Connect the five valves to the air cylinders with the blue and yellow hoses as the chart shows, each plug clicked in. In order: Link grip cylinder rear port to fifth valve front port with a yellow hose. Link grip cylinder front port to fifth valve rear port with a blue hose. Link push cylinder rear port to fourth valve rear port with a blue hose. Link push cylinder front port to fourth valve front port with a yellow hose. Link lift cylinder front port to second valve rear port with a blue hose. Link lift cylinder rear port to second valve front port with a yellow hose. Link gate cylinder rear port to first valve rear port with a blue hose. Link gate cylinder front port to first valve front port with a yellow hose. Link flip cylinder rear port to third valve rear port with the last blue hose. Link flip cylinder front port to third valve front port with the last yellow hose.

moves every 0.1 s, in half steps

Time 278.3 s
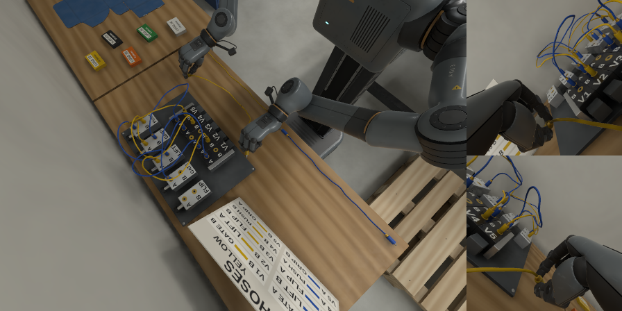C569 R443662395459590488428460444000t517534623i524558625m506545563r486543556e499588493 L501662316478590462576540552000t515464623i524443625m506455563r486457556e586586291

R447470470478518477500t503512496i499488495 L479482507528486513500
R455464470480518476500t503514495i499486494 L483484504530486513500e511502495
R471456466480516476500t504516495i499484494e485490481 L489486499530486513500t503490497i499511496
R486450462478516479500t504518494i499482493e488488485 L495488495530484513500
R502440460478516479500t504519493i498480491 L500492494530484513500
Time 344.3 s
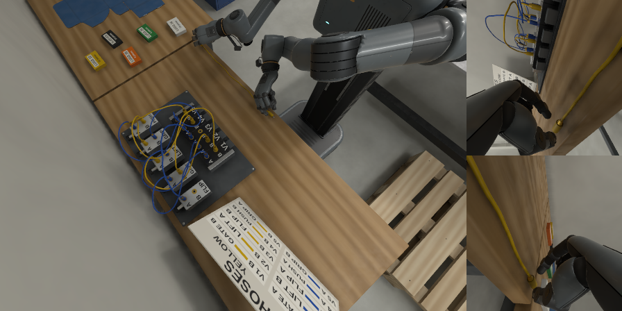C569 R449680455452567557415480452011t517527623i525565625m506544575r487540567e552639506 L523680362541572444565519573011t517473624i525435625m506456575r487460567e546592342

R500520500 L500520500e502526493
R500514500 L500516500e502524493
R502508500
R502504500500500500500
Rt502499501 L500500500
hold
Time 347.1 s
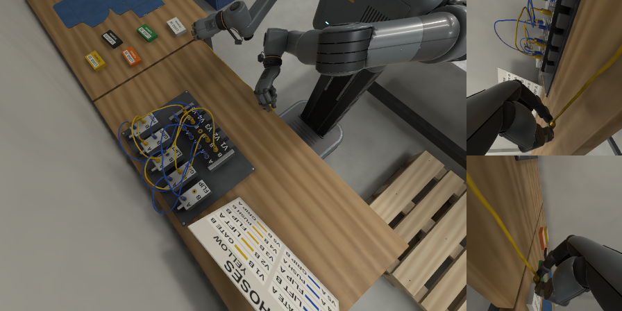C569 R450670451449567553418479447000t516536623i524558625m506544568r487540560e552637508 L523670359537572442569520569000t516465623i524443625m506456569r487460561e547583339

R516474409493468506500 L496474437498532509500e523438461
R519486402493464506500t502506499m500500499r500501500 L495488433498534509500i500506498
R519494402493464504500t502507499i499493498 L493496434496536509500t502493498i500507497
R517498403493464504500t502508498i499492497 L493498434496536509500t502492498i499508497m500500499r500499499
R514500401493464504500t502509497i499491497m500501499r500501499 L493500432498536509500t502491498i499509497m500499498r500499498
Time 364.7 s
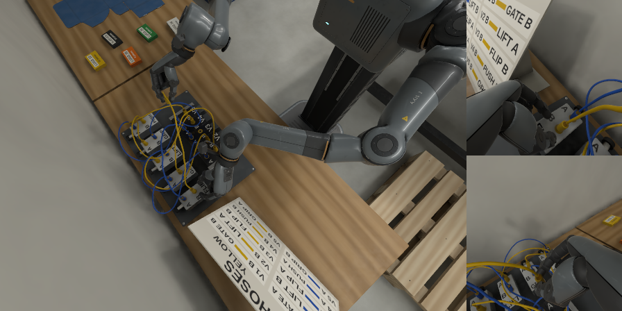C569 R440634349497574433404516521000t517536623i525559625m506545563r486542556e486624460 L463667285431572496468474591010t517473624i525435625m506456575r487460566e578623301

L472504497494498493500
L471504499494500493500
L475504500495500495500
L483504498
hold
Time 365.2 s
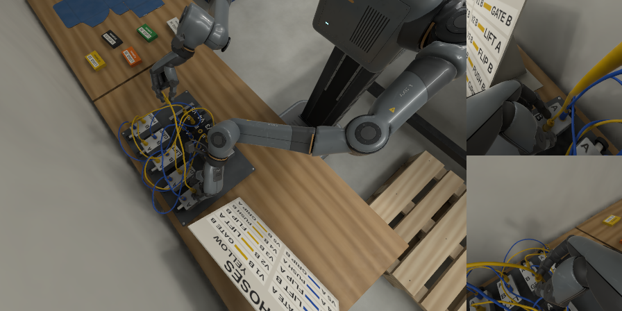C569 R439634349497574433404516521000t517536623i525559625m506545563r486542556e486624460 L457669284433574493467479592010t517473624i525435625m506456575r487460566e570622308

hold
hold
L500498498
L500496498t500497500i500503500
Lt500494500i500505500
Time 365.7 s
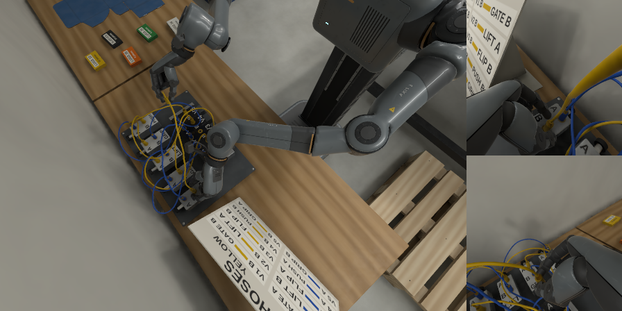C569 R440634349497574433404516521000t517536623i525559625m506545563r486542556e486624460 L457668284433574493467479592009t517472624i525436625m506456575r487460566e570622308

hold
Lt500495500i500505500
Lt500496500i500505500
Lt500496500i500505500
Lt501496499i500504499
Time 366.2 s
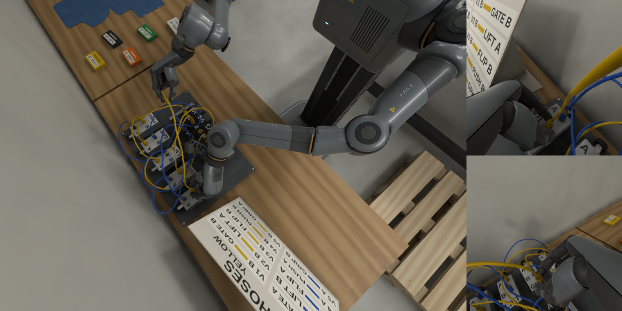C569 R440634349497574433404516521000t517536623i525559625m506545563r486542556e486624460 L457668284433574493467479592001t517467624i525441626m506456575r487460566e570622308

Lt501488496i499511495m500500497r500500498
Lt502481492i498518491r500500497
Lt502480492i498519491m500500497
Lt503480492i498520491m500500497r500500497
L502502500t504480493m500500497r500500497
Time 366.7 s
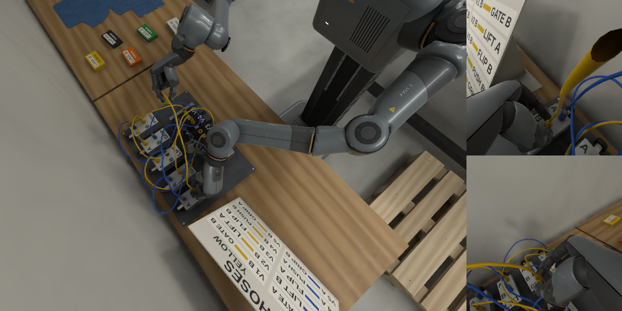C569 R440634349497574433404516521000t517536623i525559625m506545563r486542556e486624460 L457668284433574493467479592000t515464623i524443624m506456571r487460563e570622308

L502504500t505480493m500500497
L501506498m500500497r500500497
L500508498
L500510500m500500497r500499497
L502510500
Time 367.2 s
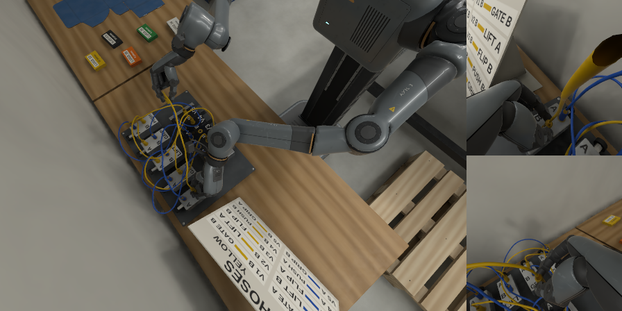C569 R440634349497574433404516521000t517536623i525559625m506545563r486542556e486624460 L457668284433574493467479592000t515465623i524443624m506456567r487459559e570622308

Lt505480493m500500497r500499498
hold
L500510498
Lt506479493m500499499r500499499
hold
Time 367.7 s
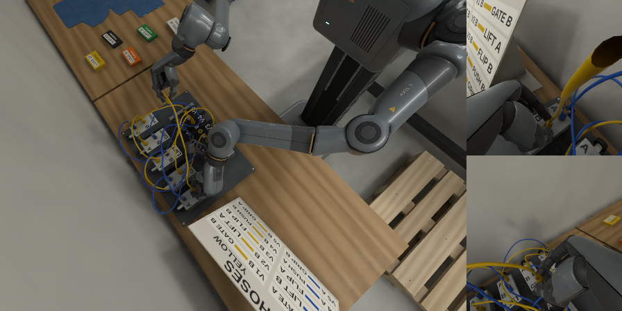C569 R440634349497574433404516521000t517536623i525559625m506545563r486542556e486624460 L457668284433574493467479592000t515465623i524444624m506456564r487458557e570622308

hold
L501512496
L500516494
L500518494
L501520496
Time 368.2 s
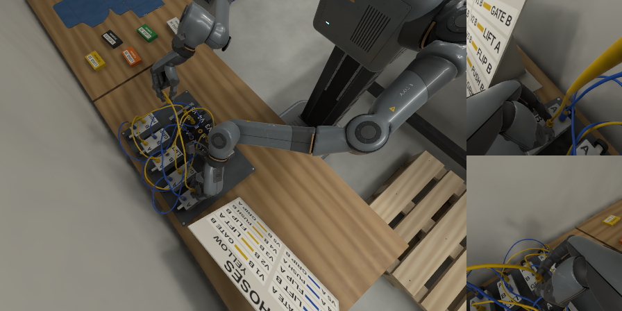C569 R440634349497574433404516521000t517536623i525559625m506545563r486542556e486624460 L457669284433574493467479592000t517466624i524444624m506455564r487458557e570622308

L501524498
L501526498
L501528498
L501530498
L500530498t501479492r500499500
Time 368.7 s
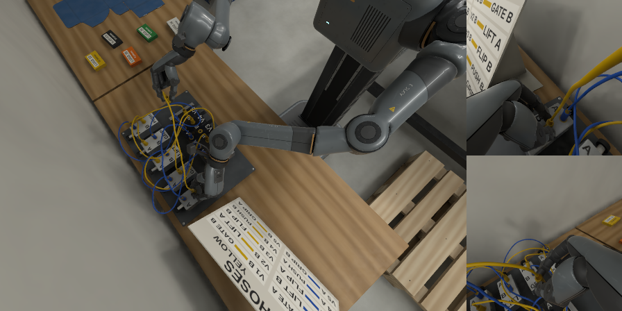C569 R440634349497574433404516521000t517536623i525559625m506545563r486542556e486624460 L457670283432573493467479592000t518466624i524444624m506455564r486458556e570623308

L499528496
hold
hold
hold
hold
hold
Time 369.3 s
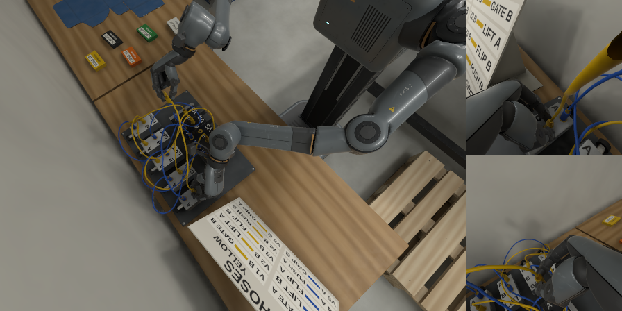C569 R440634349497574433404516521000t517536623i525559625m506545563r486542556e486624460 L457670283432573493467479592000t517467624i524445624m506455564r486457556e570623308

L500514498
L500506498
L499500496
L500496498t503483494i499513494
L500496498t501494499i499505499
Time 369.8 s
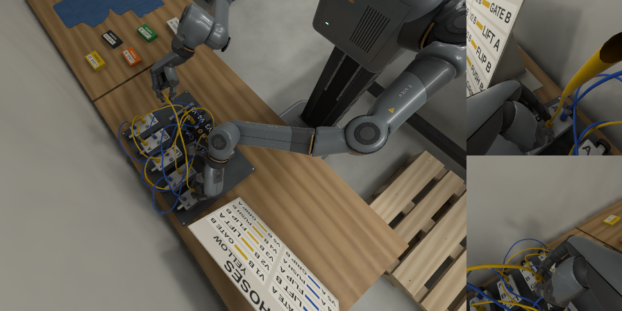C569 R440634349497574433404516521000t517536623i525559625m506545563r486542556e486624460 L457670283433574493467479592000t516467624i524445624m506455564r486457556e570623308

Lt501501500i500499500
Lt501501500i500499500
Lt501501500i500498500
Lt501501500i500498500
Lt501504499i500494500m500500502r500501502
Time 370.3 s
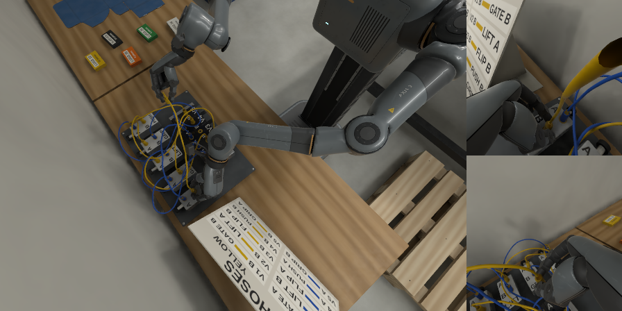C569 R440634349497574433404516521000t517536623i525559625m506545563r486542556e486624460 L457669283433574493467479592005t516470624i525442624m506455564r486457556e570622308

Lt501504499i501494500m500501505r500501505
Lm500500506r500501505
Lt500501500i500497501m500500506r500501505
Lm500500506r500501505
Rt502508498i499490496e508524490 Li500499500r500501504
